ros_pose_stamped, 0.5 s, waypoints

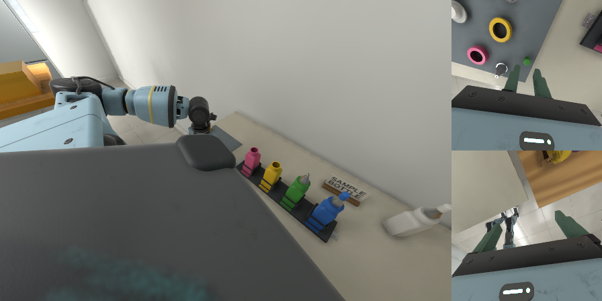R 352 -363 251, 0 -1 -100, 0 -100 1, 110. L 287 493 79, 0 0 -100, 29 -96 0, 28. Base. Head 58 47. Camera 133 69 560, 36 59 -73, 85 -52 0
right_pose: {position: {x: 0.3519, y: -0.3627, z: 0.2513}, orientation: {x: 1.000, y: 0.000, z: 0.002, w: 0.003}}
right_gripper: {position: 0.1100}
left_pose: {position: {x: 0.2874, y: 0.4927, z: 0.0792}, orientation: {x: -0.989, y: -0.149, z: 0.002, w: 0.000}}
left_gripper: {position: 0.0280}
base: {forward: 0.0000, left: 0.0000, turn_left: 0.000}
head: {pan: 1.020, tilt: 0.812}

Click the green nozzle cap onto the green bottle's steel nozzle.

right_pose: {position: {x: 0.3522, y: -0.3630, z: 0.2511}, orientation: {x: 1.000, y: 0.000, z: 0.001, w: 0.003}}
left_pose: {position: {x: 0.2873, y: 0.4913, z: 0.0197}, orientation: {x: -0.989, y: -0.148, z: 0.002, w: 0.002}}
base: {forward: 0.0001, left: 0.0000, turn_left: 0.000}
